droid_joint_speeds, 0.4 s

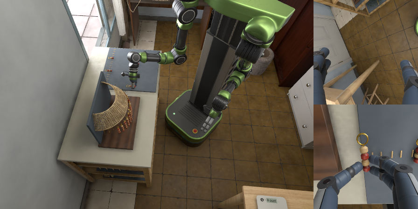R joints 27 -6 118 38 -91 120, 443 -329 56, 6 -1 -100, -76 -65 -4, 10, tips 0 -14 145, 12 14 147, -12 13 146. L joints 8 -34 134 0 -108 0, 300 252 22, 52 7 -85, -84 -11 -53, 126, tips 0 75 145, 12 -74 147, -12 -74 146. Torso joints 595. Base. Camera 978 427 1340, -36 -35 -86, -70 71 0

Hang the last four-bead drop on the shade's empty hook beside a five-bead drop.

[-0.35, -0.27, 0.20, 0.09, 0.62, -0.18, 1.00, 0.000, 0.000, 0.000, 0.000, 0.000, 0.000, 0.000, 0.000, 0.000, 0.00, 0.00, 0.00, 0.00, 0.00, 0.00, 0.00, 0.000, 0.000, 0.000, 0.000, 0.000, 0.000, 0.000, 0.000, 0.000, 0.000, 0.000, 0.000, 0.000]
